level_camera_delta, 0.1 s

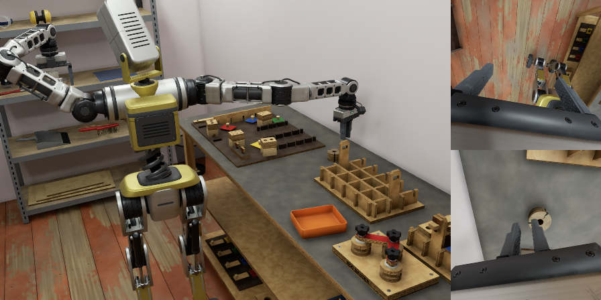R 449 755 1781, 0 100 0, -76 0 -64, 21. L -708 493 1841, 0 100 0, 95 0 31, 110. Base. Camera 1713, -2 41 91, 100 6 0

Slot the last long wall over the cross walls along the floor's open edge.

R500500501500500500500 L500500499500500500500 B548501530
